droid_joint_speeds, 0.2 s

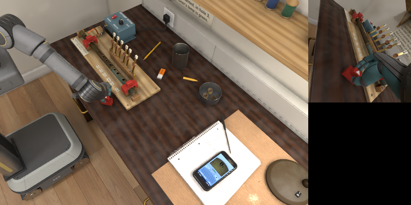R joints 46 66 -15 65 -123 -68 55, 426 -340 29, 0 0 -100, 75 66 0, 27, tips 12 19 104, 18 59 106, 4 59 106. Torso joints 551. Base. Camera 239 -949 884, 33 45 -83, 80 -60 0

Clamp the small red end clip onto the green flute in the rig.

[0.00, 0.00, 0.00, 0.00, 0.00, 0.00, 0.00, 0.75, -0.001, 0.026, 0.005, 0.000, -0.035, 0.000, 0.000, -0.030, 0.000, 0.000, 0.000, 0.000, 0.00]
